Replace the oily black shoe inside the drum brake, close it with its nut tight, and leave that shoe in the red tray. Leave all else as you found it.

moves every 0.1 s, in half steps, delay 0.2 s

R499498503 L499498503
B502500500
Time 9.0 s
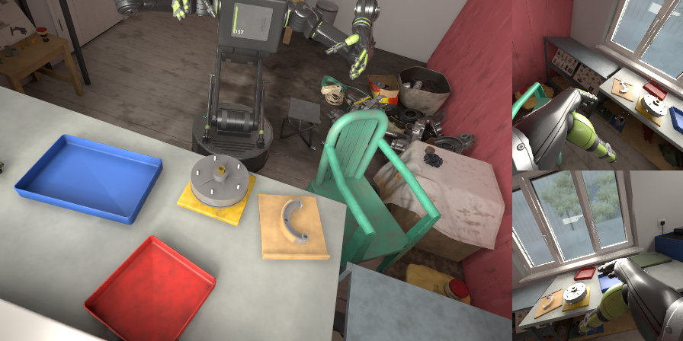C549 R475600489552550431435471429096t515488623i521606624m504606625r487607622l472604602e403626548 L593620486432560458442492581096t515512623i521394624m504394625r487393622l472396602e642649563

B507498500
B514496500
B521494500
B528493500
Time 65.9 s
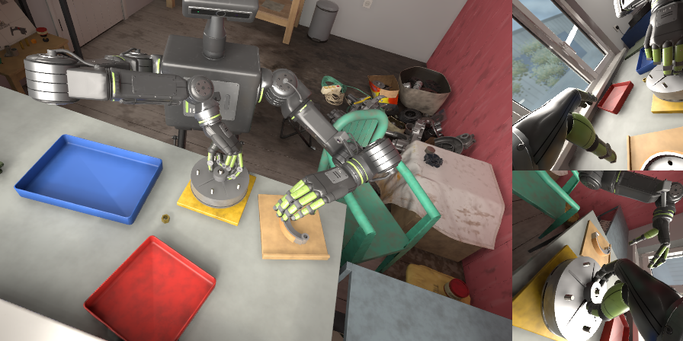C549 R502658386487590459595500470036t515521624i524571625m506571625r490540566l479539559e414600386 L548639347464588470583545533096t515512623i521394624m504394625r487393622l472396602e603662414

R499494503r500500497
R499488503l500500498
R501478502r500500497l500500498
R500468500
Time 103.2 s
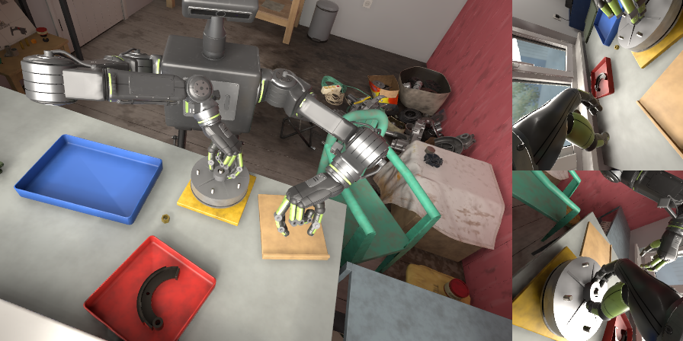C549 R502658386488592462596501470033t516522625i524570625m506570625r490543556l478541551e413601386 L548639334502584446600500504042t515482625i524425625m507424625r490460566l478461560e604639409

hold
R498498501t500515497i499493499m500493498
Rt501500500i500501500m499500500
Rt501498500i500502500m500502500
Rt501496500i500504500m500504500
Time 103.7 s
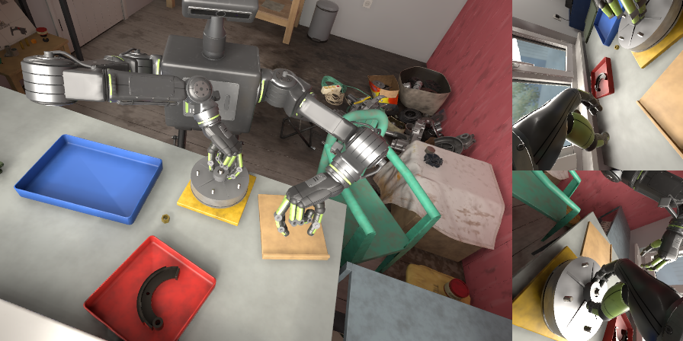C549 R502658385488592462596501471034t515521625i524570625m507570625r490543556l478541551e413601386 L548639334502584446600500504042t515482625i524425625m507424625r490460566l478461560e604639409

Rt500491500i500510500m500510500r500499502l500499501
Rt499491500i500510500m500510500r501496503l501498505
Rt499495500i500506500m500506500r500499505l500499504
Rr500499504
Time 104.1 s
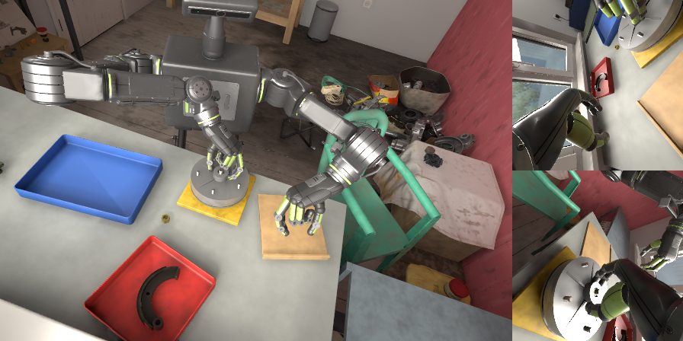C549 R502658385488592462596500470044t516517625i524575626m506576626r490543556l478541551e413601386 L548639334502584446600500504042t515482625i524425625m507424625r490460566l478461560e604639409

Rr500501505l501499504
Rt500501500l501499504
R499494503r500501503l501499504
R499484503r500500502
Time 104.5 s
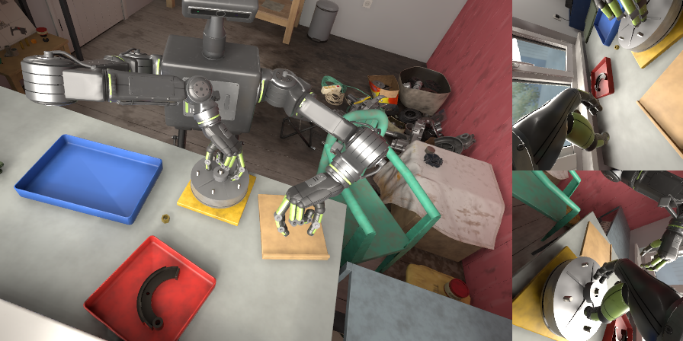C549 R502658385488592462596501470055t515511625i524581626m506582626r490541562l478540556e413601386 L548639334502584446600500504042t515482625i524425625m507424625r490460566l478461560e604639409

R499472503
R499460503r500499501
R498456501r500499501
R498464501
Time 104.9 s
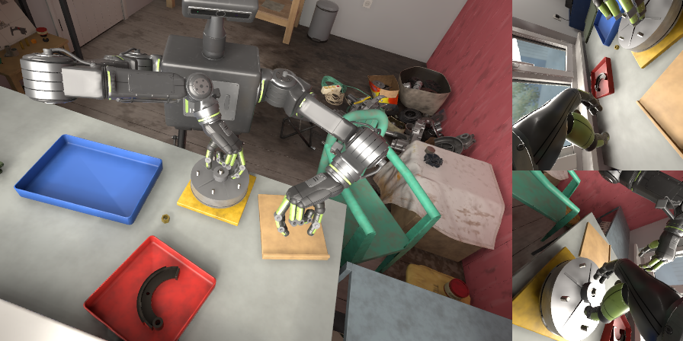C549 R502655386488592462596501471054t515512625i524581626m506582626r490541565l479539559e413600386 L548639334502584446600500504042t515482625i524425625m507424625r490460566l478461560e604639409

R498478501
R498490501
hold
hold
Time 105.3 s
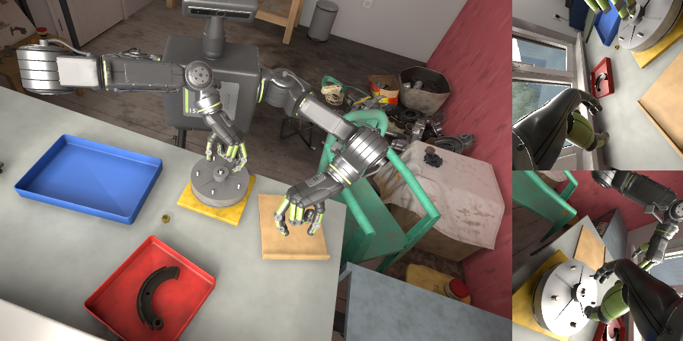C549 R502648385488592462596501470054t515512625i524581626m506582626r490540566l479539560e411597388 L548639334502584446600500504042t515482625i524425625m507424625r490460566l478461560e604639409

Ri499501500m500499499
Rt500494500i498507501m499488495
Rt500486500i495516500m499470479
Rt500479499i494521499m500465461
Rt500481498i493517497m500476457
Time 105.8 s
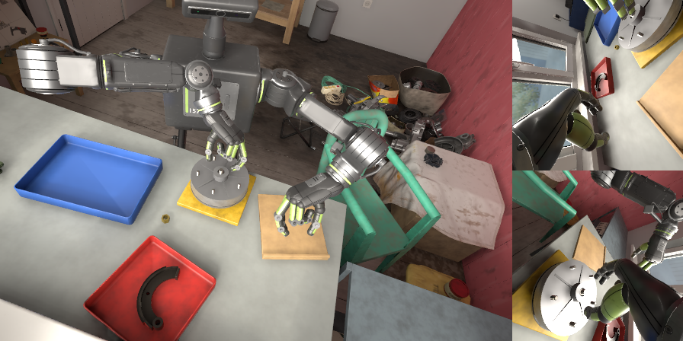C549 R502648385488592462596501470056t515509625i523586626m506574622r490540566l479539560e411597388 L548639334502584446600500504042t515482625i524425625m507424625r490460566l478461560e604639409

Rm501491474
Rm501498491
Rm500500496
hold
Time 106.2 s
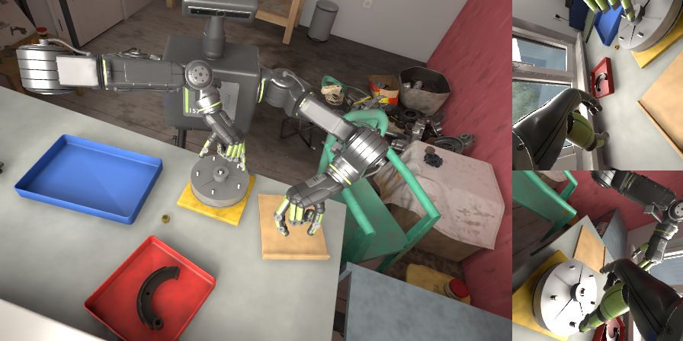C549 R502648385488592462596501470071t515488623i515606624m506543578r490540566l479539560e411597388 L548639334502584446600500504042t515482625i524425625m507424625r490460566l478461560e604639409

R494498500502504499500t500511501i500488502
R487498492504508499500m500500499e489498506
R477500480505514496500t500514501i500487501e477502507
R463500470508522493500t500512500i500489500
R455500464512526492500t500513500i500489500
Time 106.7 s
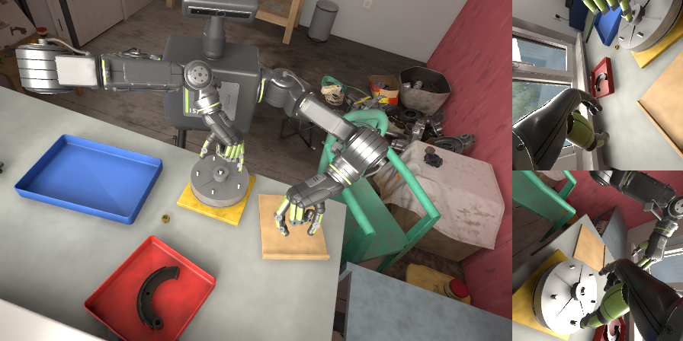C549 R501648385487592464595501468058t515496624i515596626m506543575r490540566l479539560e410597389 L548639334502584446600500504042t515482625i524425625m507424625r490460566l478461560e604639409

R451500459514530491500t500513500i500489500
R450500457512530492500t500512500i500489500
R450500457512532492500t500510500i500488500
R450504457514532491500t500509500i500495500
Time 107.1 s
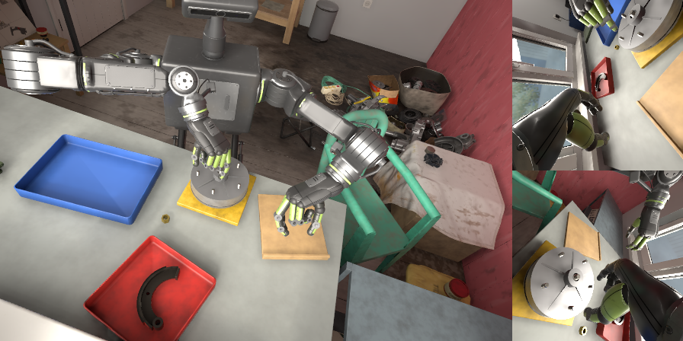C549 R493648377487596474587499451037t515511624i515583626m506543575r490540566l479539560e402600391 L548639334502584446600500504042t515482625i524425625m507424625r490460566l478461560e604639409

R450512457514530491500t500501500i500495500
R451522459511530490500t500502500i500497500
R452536461510532491500t500502499i500495499
R452546463509530489500t501512498i501487497m500500497r500500498l500501498
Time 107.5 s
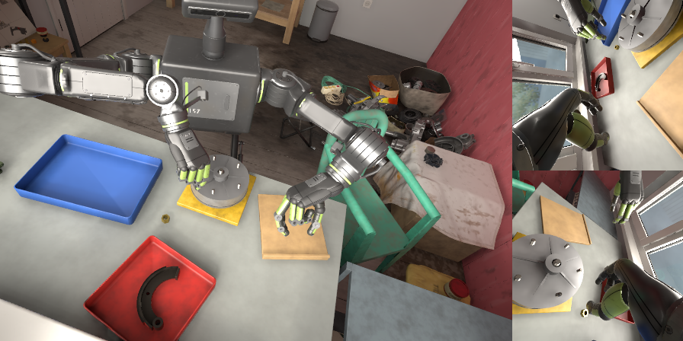C549 R482650368489598487574500432022t515522624i515573626m506543575r490540566l479539560e393605393 L548639334502584446600500504042t515482625i524425625m507424625r490460566l478461560e604639409

R455552464509530489500t500504499i500495499m500500499r499500500l500501500e468534510 L499496503
R463556470507526489500t501511498i501489498m500500498r500500498l500501498e473532509
R475556481506522492500t499495501i499507501m500500502r500500501l500500501
R484548490504514494500i499507501
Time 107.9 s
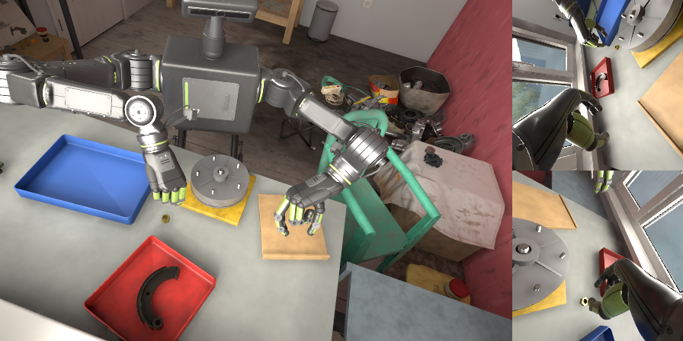C549 R473660360495600497556500417010t516528623i516563624m506543573r490540565l479539559e385613395 L548639334502584446600500504042t515482625i524425625m507424625r490460566l478461560e604639409

R493534498501508497500
R498520501499504498500
hold
R499500503
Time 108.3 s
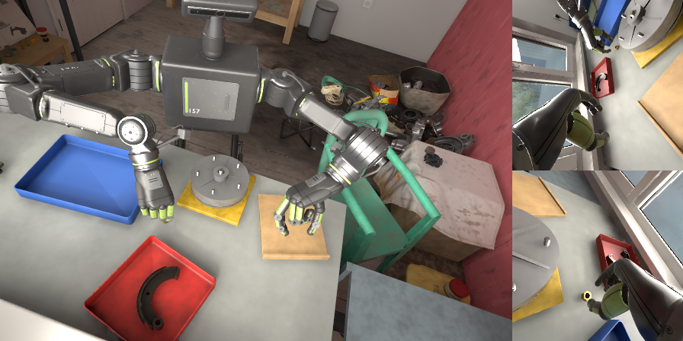C549 R469670357500600500546500411017t515524624i515569625m506543574r490540566l478539559e382619396 L548639334502584446600500504042t515482625i524425625m507424625r490460566l478461560e604639409

hold
hold
R499502503
R498510501500502500500
R498518501
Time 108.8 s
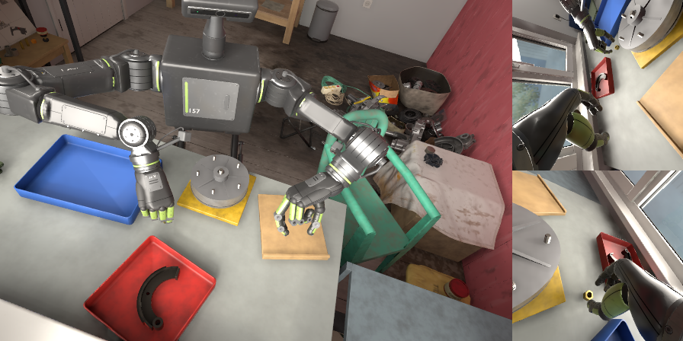C549 R469671357500600500546500411018t515523624i515570625m506543574r490540566l478539559e382619395 L548639335502584446600500504042t515482625i524425625m507424625r490460566l478461560e604639409

R499522503500502500500
R499520503500502500500
R499518503
R499512503
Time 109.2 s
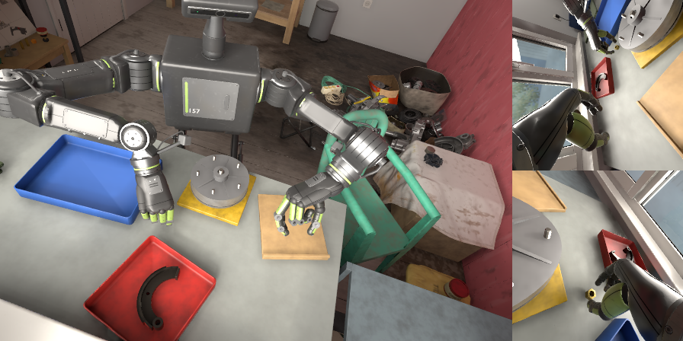C549 R469675357500600500545500410018t515523624i515570625m506543574r490540566l478539559e382621395 L548639334502584446600500504042t515482625i524425625m507424625r490460566l478461560e604639409

R498506501
R498502501
hold
hold
